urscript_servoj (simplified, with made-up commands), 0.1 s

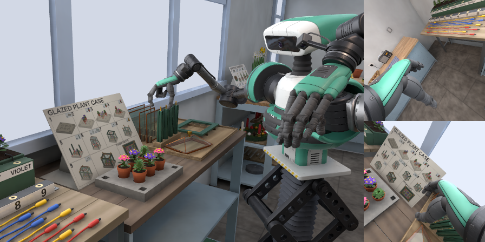R joints 23 66 4 128 53 -91 52, 460 -337 241, 13 9 -99, 94 -34 10, 58, tips 15 10 125, 24 83 125, 7 83 126, -10 40 66, -22 39 60. L joints 77 122 -38 121 99 -84 31, 299 484 372, 0 1 -100, -91 -42 0, 96, tips 15 12 123, 21 -106 124, 4 -106 125, -13 -107 122, -28 -104 102. Torso joints 289. Base. Camera 648 1028 550, -20 -94 -26, -98 19 5
right: servoj([0.4031, 1.1587, 0.0645, 2.2349, 0.9285, -1.5925, 0.9106])
right: rq_move(101)
right: set_thumb([0.015, 0.010, 0.125])
right: set_index([0.024, 0.083, 0.125])
right: set_middle([0.007, 0.083, 0.126])
right: set_ring([-0.010, 0.040, 0.066])
right: set_little([-0.022, 0.039, 0.060])
left: servoj([1.3395, 2.1305, -0.6633, 2.1133, 1.7260, -1.4600, 0.5435])
left: rq_move(0)
left: set_thumb([0.015, 0.012, 0.123])
left: set_index([0.021, -0.106, 0.124])
left: set_middle([0.004, -0.106, 0.125])
left: set_ring([-0.013, -0.107, 0.122])
left: set_little([-0.028, -0.104, 0.102])
set_torso([0.289])
set_base([0.000, 0.000, 0.0000])

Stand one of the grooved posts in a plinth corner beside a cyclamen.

right: servoj([0.4593, 1.2320, 0.0813, 2.1390, 0.9592, -1.6964, 0.9061])
right: set_little([-0.021, 0.039, 0.059])
